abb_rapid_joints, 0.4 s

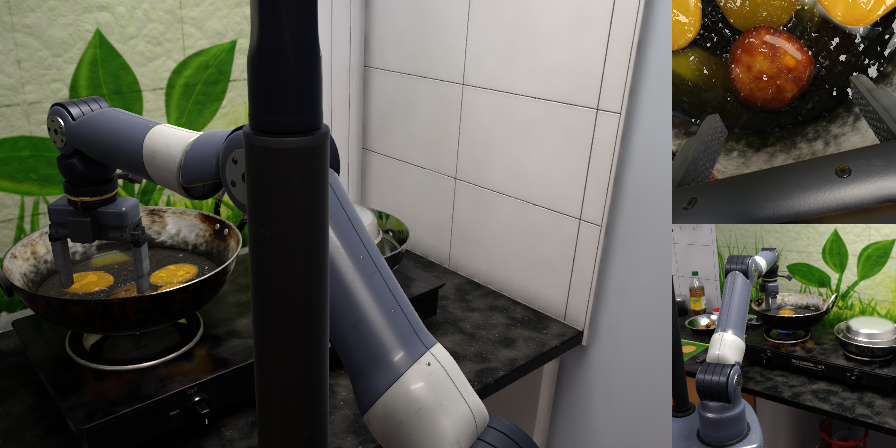R joints -60 46 41 0 94 60, 344 503 218, 0 0 -100, 0 -100 0, 101. Torso joints 518. Camera -438 79 639, 92 11 -37, 12 -99 1
MoveAbsJ [-60.5,45.5,40.7,0.1,93.7,60.5], vmax, fine, tool0;
g_MoveTo 101.0;
Set_torso [518.3];

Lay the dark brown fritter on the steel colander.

MoveAbsJ [-59.7,49.2,44.2,0.0,86.2,59.7], vmax, fine, tool0;
